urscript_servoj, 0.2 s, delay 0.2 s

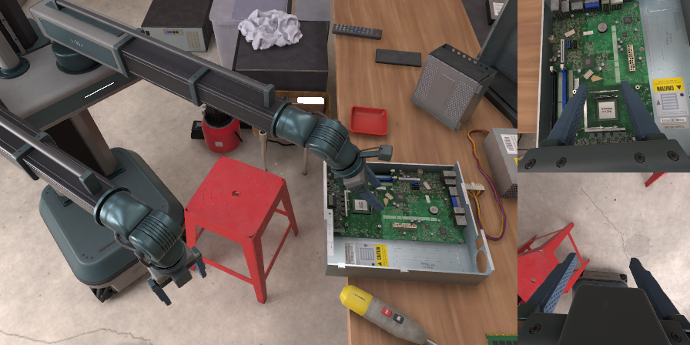R joints -16 145 180 0 -90 16, 749 28 776, 0 0 -100, 0 -100 0, 80. L joints 16 196 175 -21 -61 35, 881 485 817, 37 43 -82, 72 -69 -4, 51. Torso joints 526. Camera 1094 -10 1574, -47 35 -81, 64 77 -4
servoj([-0.2760, 0.145, 0.180, -0.0003, -1.5713, 0.2761]) # right
rq_move(0) # right
servoj([0.2794, 0.196, 0.175, -0.3599, -1.0725, 0.6049]) # left
rq_move(94) # left
set_torso([0.526])

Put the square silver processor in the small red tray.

servoj([0.2762, 0.194, 0.173, -0.3532, -1.0870, 0.6035]) # left
rq_move(69) # left
